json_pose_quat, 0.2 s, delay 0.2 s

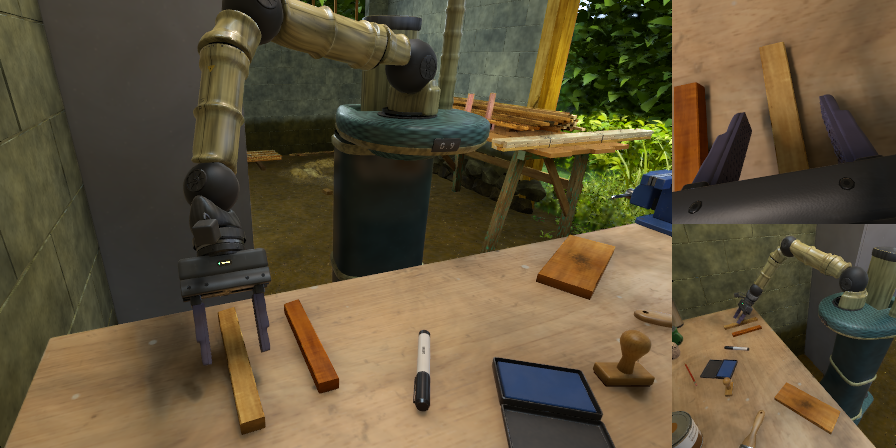R 554 -398 45, 66 11 -74, 18 -98 2, 60. Camera 963 -357 386, -90 19 -39, 20 98 1
{"arm": {"position": [0.554, -0.398, 0.045], "rotation": [0.025, -0.930, -0.087, -0.357], "gripper": 0.060}}

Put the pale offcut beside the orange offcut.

{"arm": {"position": [0.524, -0.402, 0.096], "rotation": [0.026, -0.929, -0.087, -0.358]}}
